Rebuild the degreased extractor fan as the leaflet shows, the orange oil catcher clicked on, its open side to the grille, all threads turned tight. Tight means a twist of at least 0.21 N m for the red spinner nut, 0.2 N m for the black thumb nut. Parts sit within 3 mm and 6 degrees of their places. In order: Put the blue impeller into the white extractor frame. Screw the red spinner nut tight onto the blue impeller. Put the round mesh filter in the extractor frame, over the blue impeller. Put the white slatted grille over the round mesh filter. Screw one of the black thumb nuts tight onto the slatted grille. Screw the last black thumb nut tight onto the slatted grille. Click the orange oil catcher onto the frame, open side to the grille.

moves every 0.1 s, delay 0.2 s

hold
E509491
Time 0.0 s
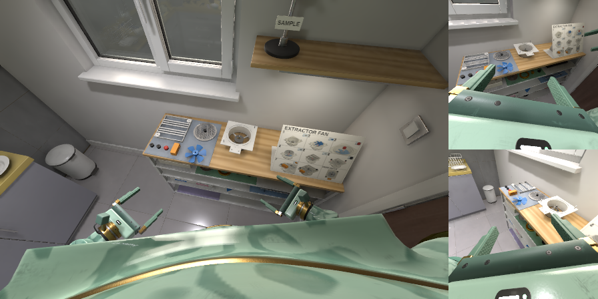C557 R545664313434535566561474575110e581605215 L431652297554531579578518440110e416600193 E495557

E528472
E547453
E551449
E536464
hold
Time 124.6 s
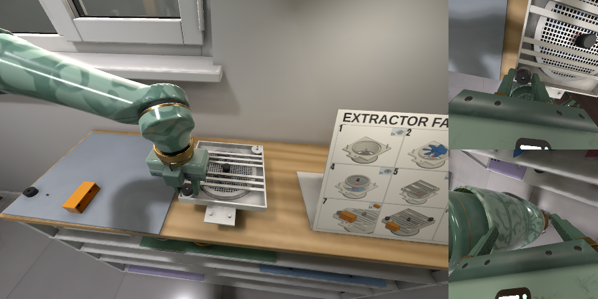C544 R553673229451583526580531551110e594579162 L477589305500600500600500506036e408510301 E507544

L500500500500449499500
L500499500500449499500
L500499499500449499500
L500500499500452500500
L500500500500470500500e500502501
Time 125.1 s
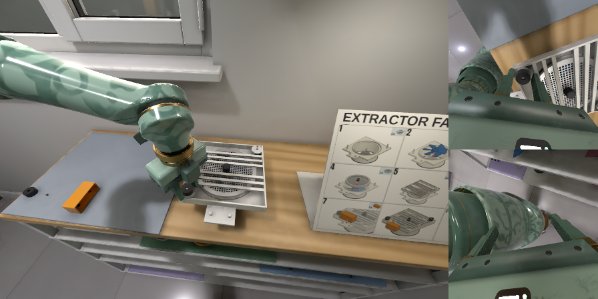C544 R553672229451583527580531551110e594579162 L477589305500600500551500586036e408513302 E507544

hold
hold
L499500499500500500464
hold
hold
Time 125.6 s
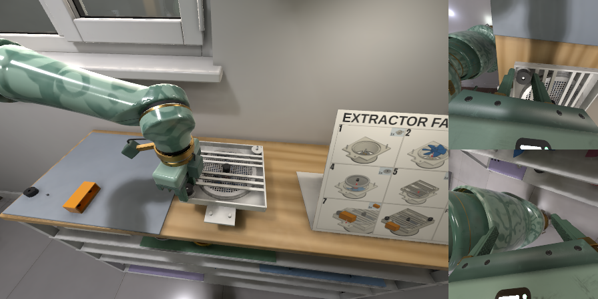C544 R553673229451583526580531551110e594579162 L477590305500600500526500597036e408513302 E507544

hold
L500499500500504500500
L500499500500523500500
L500499500500544501500
L500499500500553501500e504492498
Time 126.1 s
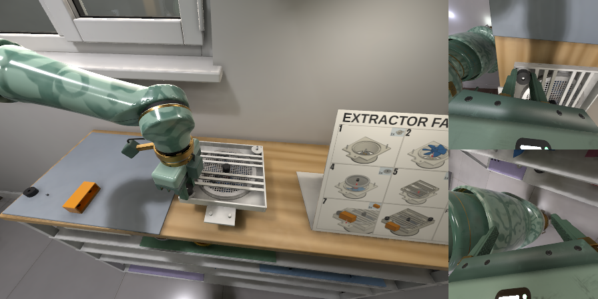C544 R553673229451583527580531551110e594579162 L477590305500600500540500592026e407513302 E507544

L500499499500553501500
L500499499500553501500
L500499499500554502500
L500499499500554502500
L500499499500554501500e505492498
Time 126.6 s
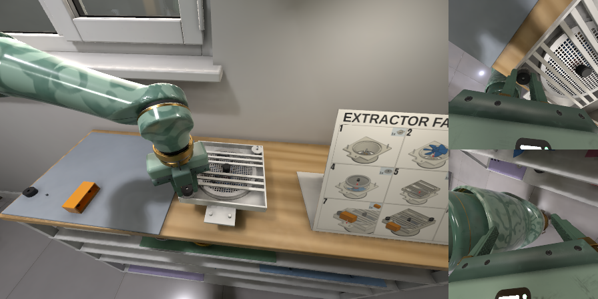C544 R553672229451583526580531551110e594579161 L477589305501600500597500524026e408510301 E507544

L500499499500554501500
L499499499501554502500
L499499500501555502500
L499499500500555502500
L499499500501553502500
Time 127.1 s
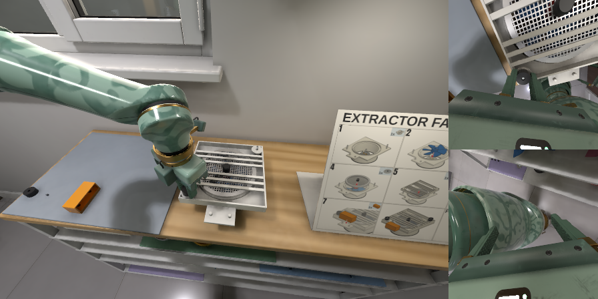C544 R552673229451583526580531551110e594579162 L477590305501600500562499422026e409508300 E507544

L499499500501553502500
L499499500501554502500e505492498
L499499500501554502500
L499499500501554502500
L499499500501555501500
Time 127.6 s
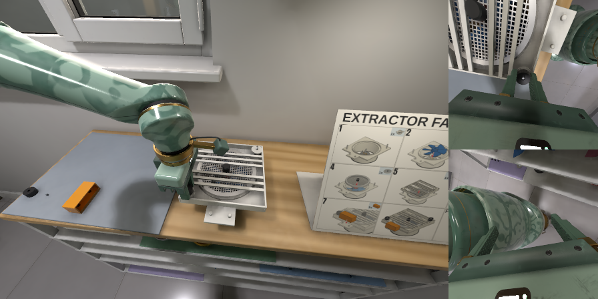C544 R552673229451583527580531551110e594579162 L477590305500600499466499406026e410505300 E507544

L499499500501556501500
L500499500501555501500
L500499499500555501500
L500499499500551501500e502494498
L500499499500533501500
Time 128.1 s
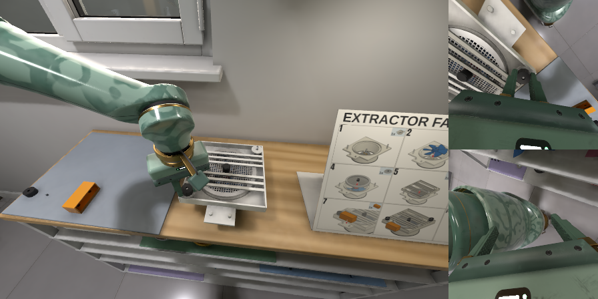C544 R552673229451583526580531551110e594579162 L477589305500600500402500480025e411504299 E507544

hold
hold
L500499499500502500500
L500499499500505500500
L500499500500523500500
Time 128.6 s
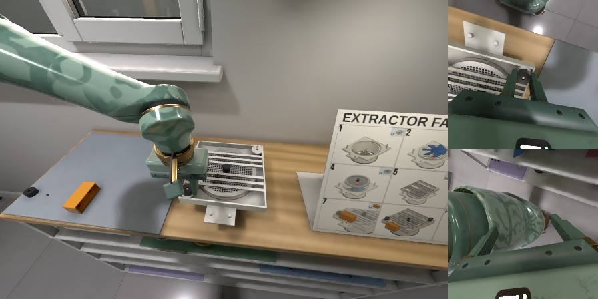C544 R553673229451583526580531551110e594579162 L477590305500600500400500508026e412503299 E507544

L500499500500539501500
L500500500500529501500
L500500500500511501500
hold
hold
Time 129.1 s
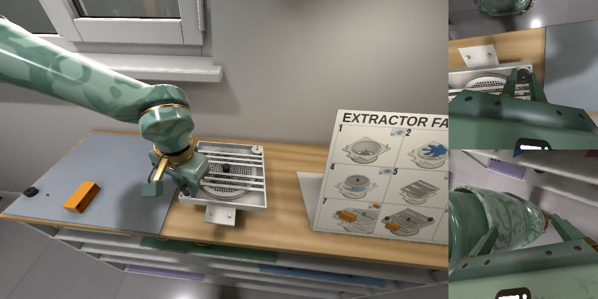C544 R553673229451583527580531551110e594579162 L477590306500600500411500546025e412503299 E507544

hold
hold
hold
L500501499
L500501499500500500500
hold
hold
L499501499500500500511
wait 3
L500500500500489500500
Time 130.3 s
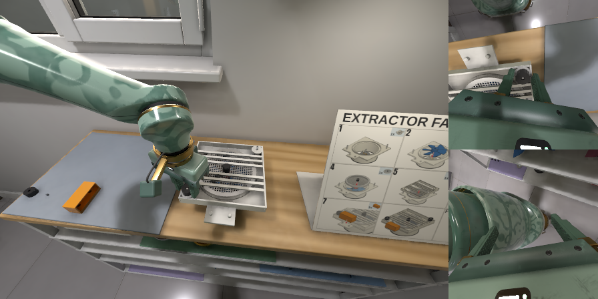C544 R553673229451583527580531551110e594579162 L477590306500600500412500547036e412503299 E507544

L500499500500470500500
L501499500500456499500
L500498499500452499500e500501500
L499498499500452499500
L500498500500453499500
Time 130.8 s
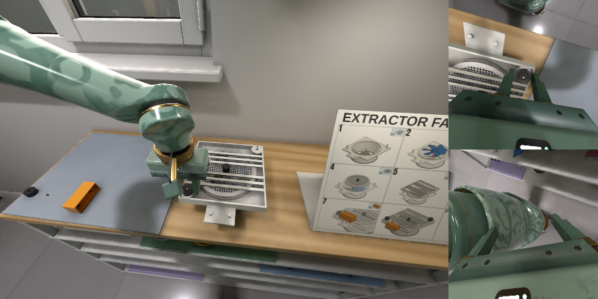C544 R553673229451583526580531551110e594579162 L477589305500600500400500491036e411503299 E507544

L500498500500453499500e499501500
L500498500500452499500
L500498499500452499500
L500498499500452499500
L500498500500452499500e500498499
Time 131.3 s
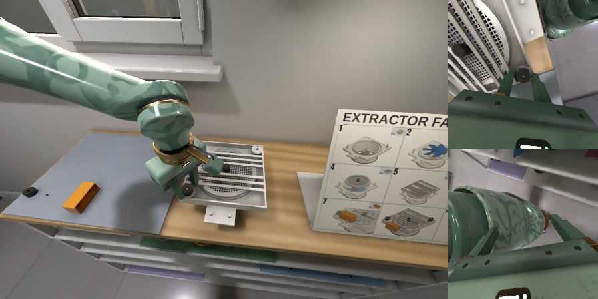C544 R553672229451583527580531551110e594579162 L477588305500600500439500421036e411504299 E507544

L500498500501452499500
L500498499501452499500
L500498499500453499500
L500498500500453499500
L500498500500452499500
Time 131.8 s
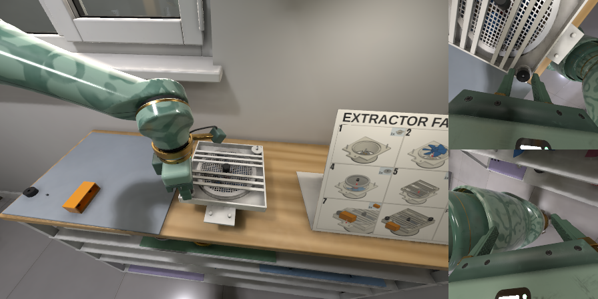C544 R553673229451583526580531551110e594579162 L477587305500600500534500406036e410505299 E507544

L499493500500463499500
L497484502500481498500
L490481508502491496500
L478485516505492492500
L470490522508490489506e453509473
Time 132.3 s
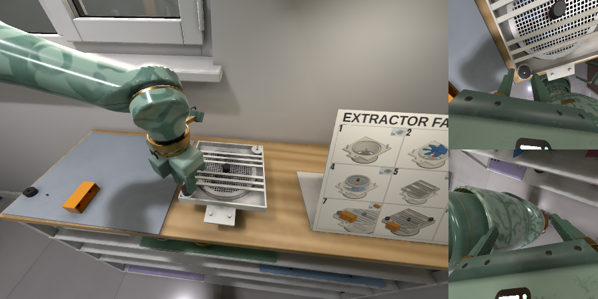C544 R552673229451583527580531551110e594579162 L475582307503600502579499438036e405505297 E507544

L468494523509489488500e453514470
L470496521510490488500
L472496519511491489500
L473497517512491490500
L473498516512491490500
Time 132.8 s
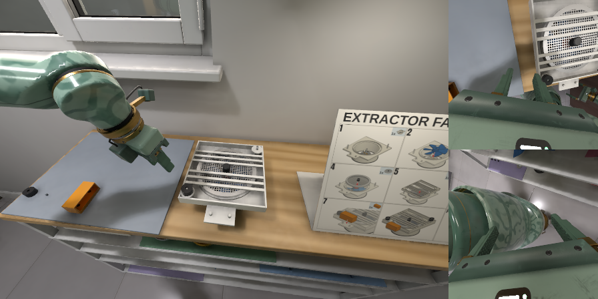C544 R553672229451583527580531551110e594579162 L459578319523595521588489453042e380514280 E507544

L470498517512491490500
L464497517512490491500
L458498516510488494500
L451500515506486497500
L447501513503485499500
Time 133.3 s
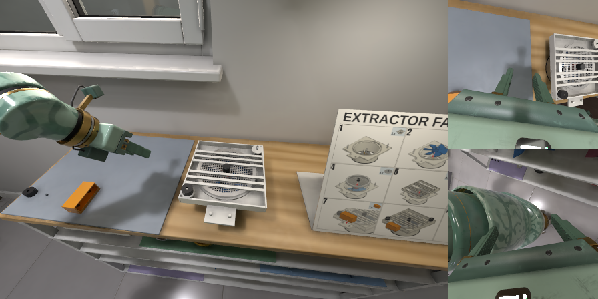C544 R553672229451583527580531551110e594579162 L443577328532584544592482466042e367528265 E507544

L445501510502484500500
L444502506501484501500
L443503503500485501500
L444504500500485501500
L444505497500485501500
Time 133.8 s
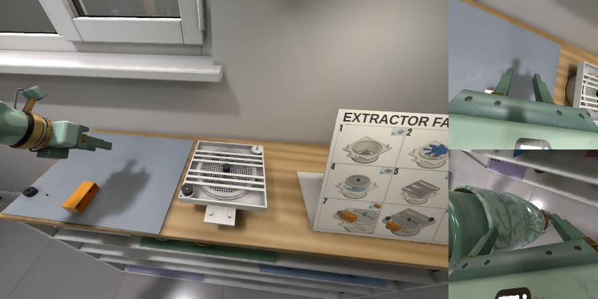C544 R553672229451583527580531551110e594579162 L411578334518581556598482495042e361545243 E507544

L446507494497485501500e501513481
L450508490491486502500e501507492
L455509488487487502500
L459510486485488501500
L463511485484489500500
